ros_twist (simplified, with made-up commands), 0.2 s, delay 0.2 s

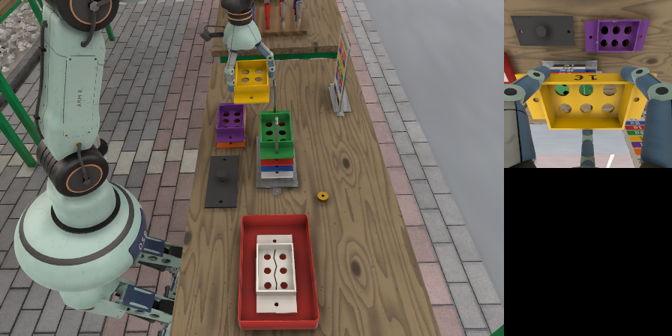R 346 290 270, 0 0 -100, 50 86 0, 112, tips 0 -65 148, 52 27 148, -60 34 146. Base. Camera 406 -568 823, -5 68 -73, 100 1 -5

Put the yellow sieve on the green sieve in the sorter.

twist: {linear: {x: 0.110, y: -0.126, z: 0.002}, angular: {x: 0.00, y: 0.00, z: 0.00}}
gripper: {position: 0.097}
thumb: {thumb_x: 0.000, thumb_y: 0.000, thumb_z: 0.000}
index: {index_x: 0.000, index_y: 0.000, index_z: 0.000}
middle: {middle_x: 0.000, middle_y: 0.000, middle_z: 0.000}
cmd_vel: {linear: {x: 0.000, y: 0.000}, angular: {z: 0.00}}
